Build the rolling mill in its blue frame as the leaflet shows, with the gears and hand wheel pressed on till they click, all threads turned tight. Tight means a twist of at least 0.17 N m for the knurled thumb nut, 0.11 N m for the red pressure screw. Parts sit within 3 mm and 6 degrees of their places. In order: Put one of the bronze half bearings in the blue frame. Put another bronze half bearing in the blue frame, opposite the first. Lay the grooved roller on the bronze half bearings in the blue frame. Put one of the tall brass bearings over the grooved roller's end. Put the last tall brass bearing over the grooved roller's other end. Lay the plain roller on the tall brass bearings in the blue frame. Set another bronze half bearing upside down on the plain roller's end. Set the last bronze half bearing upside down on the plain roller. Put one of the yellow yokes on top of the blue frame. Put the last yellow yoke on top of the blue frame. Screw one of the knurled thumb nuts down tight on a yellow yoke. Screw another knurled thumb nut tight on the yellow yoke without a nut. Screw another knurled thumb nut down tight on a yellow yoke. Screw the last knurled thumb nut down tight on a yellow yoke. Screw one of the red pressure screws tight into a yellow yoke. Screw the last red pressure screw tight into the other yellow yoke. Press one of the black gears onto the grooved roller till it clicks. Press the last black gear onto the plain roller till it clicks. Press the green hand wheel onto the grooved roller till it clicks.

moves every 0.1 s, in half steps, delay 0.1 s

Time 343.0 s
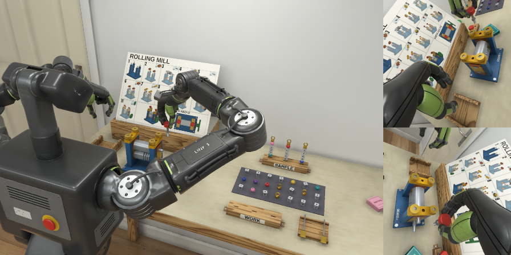C530 R478649516501600501434500575020t515531624i523566625m506566625r490542557l478542551e537607436 L417650533501600500409501458035t515478624i524429625m506428625r490460566l479461559e326632509

R459496492500470500500
R479518494499484502500
R493530496
R501526498
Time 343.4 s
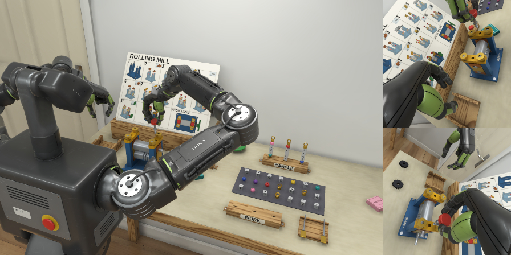C530 R469648514501600501418500557020t515531624i523566625m506566625r490542557l478542551e535608441 L417650533501600500409501458035t515478624i524429625m506428625r490460566l479461559e326632509

R501516496
R501504496
R501498498
hold
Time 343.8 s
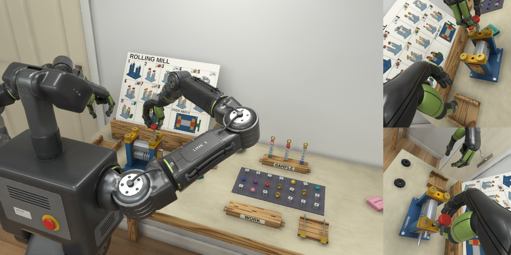C530 R469652514500600501418499557020t515531624i523566625m506566625r490542557l478542551e535610442 L417650533501600500409501458035t515478624i524429625m506428625r490460566l479461559e326632509

hold
Rt500518494r500501499l500500499
hold
R501498496 L501498496
hold
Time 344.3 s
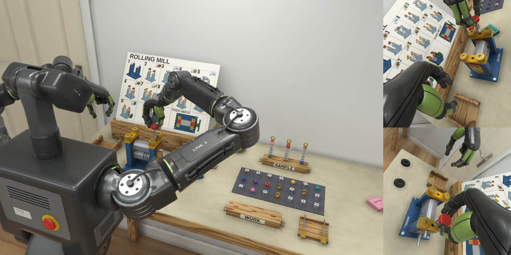C530 R469652514500600501418499557020t515531624i523565625m506566625r490543556l478542551e535610442 L417650533501600500409501458035t515478624i524429625m506428625r490460566l479461559e326632509

hold
R501498498
hold
R501500498502500501500
R502504499504500501500
R502506499506500502500
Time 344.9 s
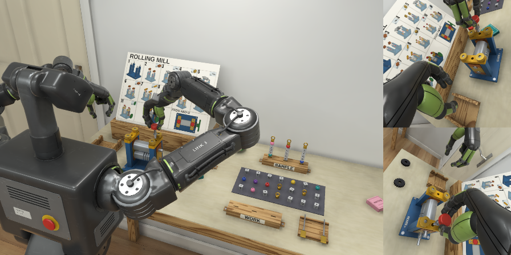C530 R469652514500600502418499557020t514531624i523565625m506566625r490543556l478542551e535610441 L417650533501600500409501458035t515478624i524429625m506428625r490460566l479461559e326632509

R501506496
R501506496
R501506498
R498506499
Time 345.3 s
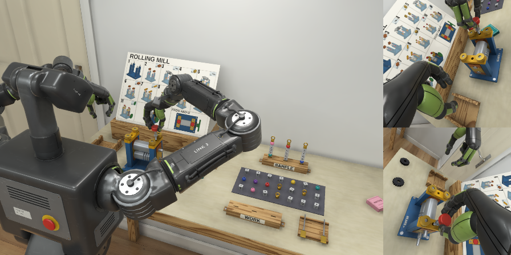C530 R470654514499600504418497557020t514531624i523565625m506566625r490543556l478542551e536612440 L417650533501600500409501458035t515478624i524429625m506428625r490460566l479461559e326632509

R499504498
R499504498i499489496
R501508498 L501498498
R501498498
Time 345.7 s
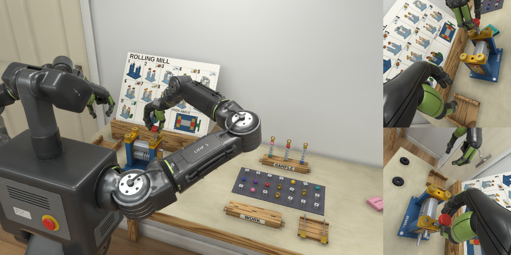C530 R469654514499600504418497557020t514531624i523565625m506566625r490543556l478542551e537612440 L417650533501600500409501458035t515478624i524429625m506428625r490460566l479461559e326632509

hold
hold
Rt503518494i498490497
hold
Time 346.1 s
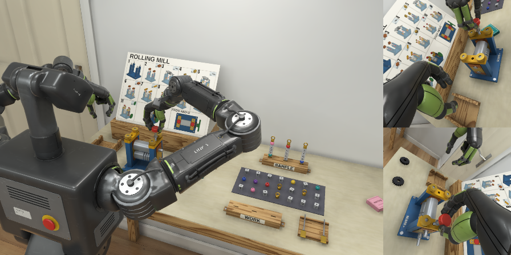C530 R470655514499600504418497557020t514530624i524564624m506566625r490543556l478542551e537612441 L418650533501600500409501458035t515478624i524429625m506428625r490460566l479461559e326632509

hold
hold
R501494498
R501490498
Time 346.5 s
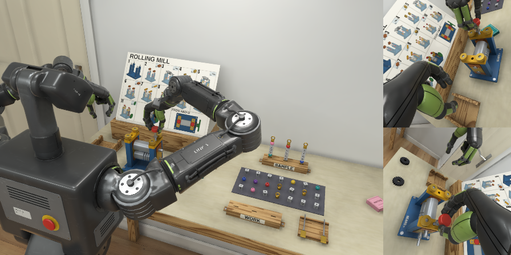C530 R469655514499600504418497557020t515530624i523565624m506565625r490543556l478542551e537612441 L418650533501600500409501458035t515478624i524429625m506428625r490460566l479461559e326632509

R499488498
R499490498
R501492498
hold
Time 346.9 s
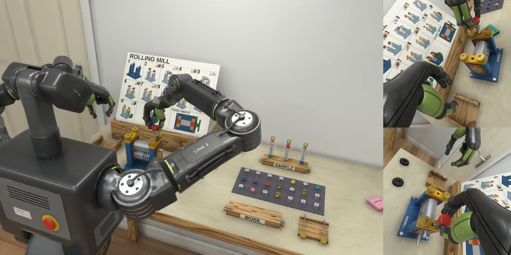C530 R469653514499600504418497557020t515530624i523565624m506565625r490543556l478542551e536612441 L418650533501600500409501458035t515478624i524429625m506428625r490460566l479461559e326632509

hold
hold
R499500498
R497504497501500498500
R497506495
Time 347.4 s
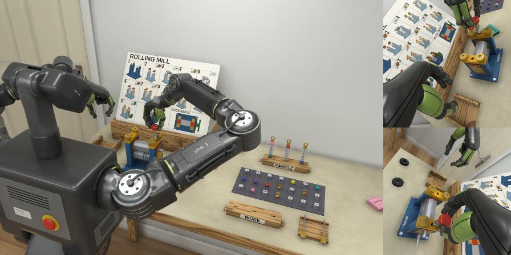C530 R469653514499600504418497557020t515530624i523565624m506565625r490543556l478542551e536612441 L418650533501600500409501458035t515478624i524429625m506428625r490460566l479461559e326632509

R499506496501500498500
R501506498
R501506498
R501506498
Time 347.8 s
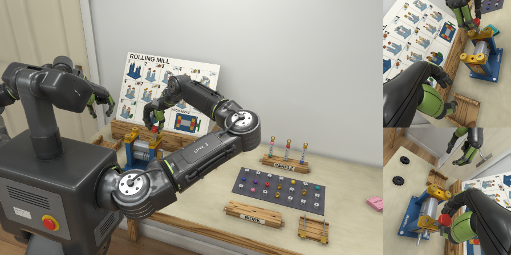C530 R469655514501600504418498557020t515530624i523565624m506565625r490543556l478542551e536612441 L417650533501600500409501458035t515478624i524429625m506428625r490460566l479461559e326632509

R501504498
R499504498
R499506498
R501506498
